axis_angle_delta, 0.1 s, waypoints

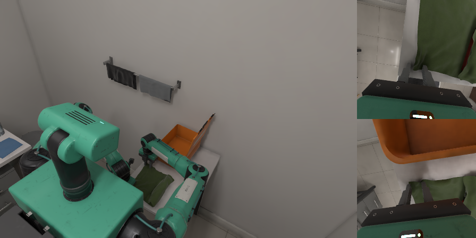R 571 128 18, 0 1 -100, 2 -100 -1, 28. L 377 124 19, 20 0 -98, 2 -100 0, 31. Base. Camera -135 -372 1063, 72 34 -61, 49 -86 10

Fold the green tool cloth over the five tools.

right position: -0.1 0.0 0.1; rotation: -0.28 -0.73 0.63 0.4
left position: 0.0 0.0 0.1; rotation: -0.11 0.69 -0.71 0.5; gripper: 2.6
base: 0.0 0.1 0.0
